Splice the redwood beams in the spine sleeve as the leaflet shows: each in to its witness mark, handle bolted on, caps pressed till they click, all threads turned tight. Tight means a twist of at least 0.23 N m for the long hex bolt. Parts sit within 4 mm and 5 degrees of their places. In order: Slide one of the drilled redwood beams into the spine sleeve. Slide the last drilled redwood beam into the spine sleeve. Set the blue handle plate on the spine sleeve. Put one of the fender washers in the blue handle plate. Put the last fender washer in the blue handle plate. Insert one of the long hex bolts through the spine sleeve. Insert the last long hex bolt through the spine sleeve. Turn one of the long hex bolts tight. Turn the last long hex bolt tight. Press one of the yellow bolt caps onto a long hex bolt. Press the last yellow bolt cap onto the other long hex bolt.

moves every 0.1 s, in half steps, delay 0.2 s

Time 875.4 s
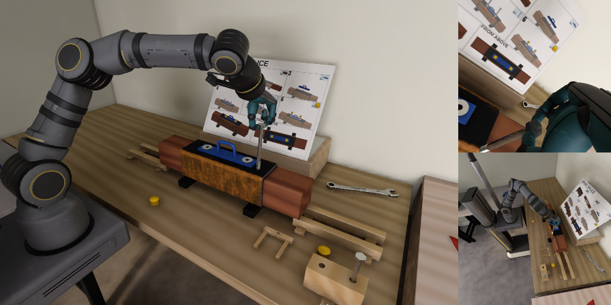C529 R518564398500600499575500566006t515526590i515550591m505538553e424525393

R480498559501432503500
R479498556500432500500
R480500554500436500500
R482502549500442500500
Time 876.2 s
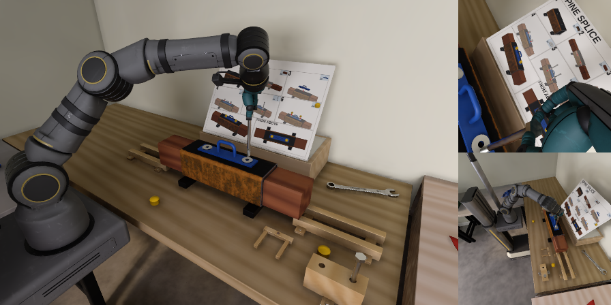C529 R512565416501600500513500599006t515526590i515550591m505538553e435531391

R499504502500498500500
hold
hold
R501500503
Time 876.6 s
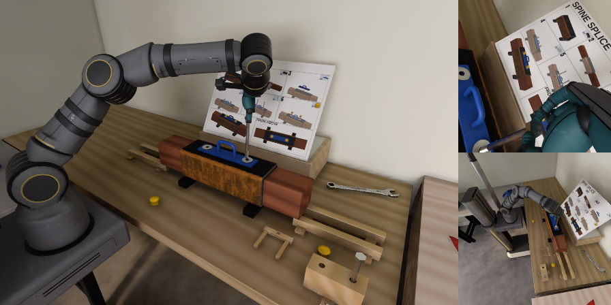C529 R512567418500600500507500600006t515526590i515550591m505538553e436532392

R501502503
R503502503
R503504503
R502504505
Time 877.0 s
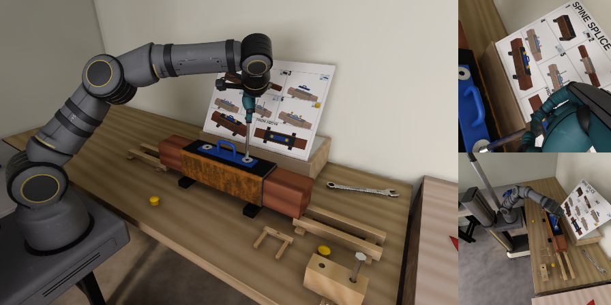C529 R512567418500600500507500600006t515526590i515550591m505538553e436532392

R502504505
hold
hold
hold
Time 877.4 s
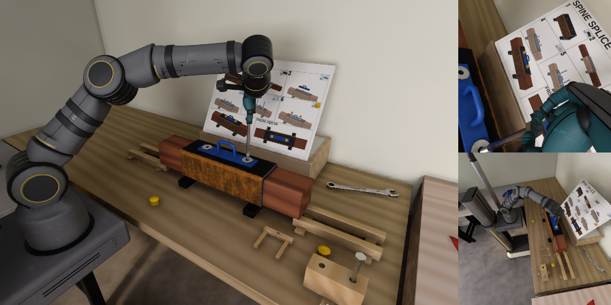C529 R512568418500600500507500600006t515526590i515550591m505538553e436533392

hold
R500500500
hold
R498500499
R498500499
hold
